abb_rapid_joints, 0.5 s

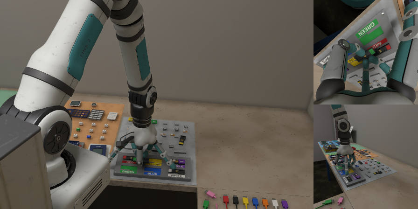R joints 4 38 124 -1 18 -25, 464 -31 27, -1 -1 -100, 92 38 -1, 16, tips 0 -16 132, 107 -35 134, 9 13 132, -9 13 132, -110 -35 132. Torso joints 736. Base. Camera -356 -451 822, 77 35 -53, 44 -90 4
MoveAbsJ [4.2,38.3,124.4,-1.2,17.9,-25.5], vmax, fine, tool0;
g_MoveTo 16.2;
Set_thumb [0.0,-16.2,132.4];
Set_index [106.9,-34.7,133.8];
Set_middle [9.1,13.1,132.3];
Set_ring [-9.2,13.3,132.2];
Set_little [-109.5,-35.3,132.4];
Set_torso [735.7];
Set_base [0.0,0.0,0.0];

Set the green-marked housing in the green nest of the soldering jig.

MoveAbsJ [0.9,36.7,131.1,0.0,12.2,-23.0], vmax, fine, tool0;
g_MoveTo 14.5;
Set_thumb [0.0,-15.1,131.6];
Set_index [106.6,-34.5,134.1];
Set_middle [9.3,12.0,131.7];
Set_ring [-9.6,12.6,132.0];
Set_little [-109.4,-35.2,132.5];
Set_base [0.0,-0.1,0.0];
